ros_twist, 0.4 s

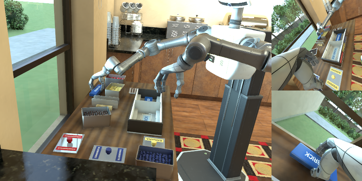R 805 -371 33, 0 0 -100, 91 -41 0, 48, tips 13 18 134, 25 82 135, 6 82 135, -12 82 131. L 578 362 303, 0 0 -100, -50 86 0, 57, tips 13 -14 134, 25 -87 136, 7 -87 135, -11 -88 131. Base. Camera 971 1208 660, -26 -89 -37, -97 25 7

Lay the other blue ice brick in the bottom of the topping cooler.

right_twist: {linear: {x: -0.007, y: 0.015, z: 0.178}, angular: {x: 0.00, y: 0.00, z: 0.00}}
right_gripper: {position: 0.033}
right_thumb: {thumb_x: -0.003, thumb_y: 0.000, thumb_z: -0.002}
right_index: {index_x: 0.000, index_y: 0.000, index_z: 0.000}
right_middle: {middle_x: 0.000, middle_y: 0.000, middle_z: 0.000}
right_ring: {ring_x: 0.000, ring_y: 0.000, ring_z: 0.000}
left_twist: {linear: {x: 0.000, y: 0.000, z: 0.000}, angular: {x: 0.00, y: 0.00, z: 0.00}}
left_gripper: {position: 0.057}
left_thumb: {thumb_x: 0.000, thumb_y: 0.000, thumb_z: 0.000}
left_index: {index_x: 0.000, index_y: 0.000, index_z: 0.000}
left_middle: {middle_x: 0.000, middle_y: 0.000, middle_z: 0.000}
left_ring: {ring_x: 0.000, ring_y: 0.000, ring_z: 0.000}
cmd_vel: {linear: {x: 0.000, y: 0.000}, angular: {z: 0.000}}
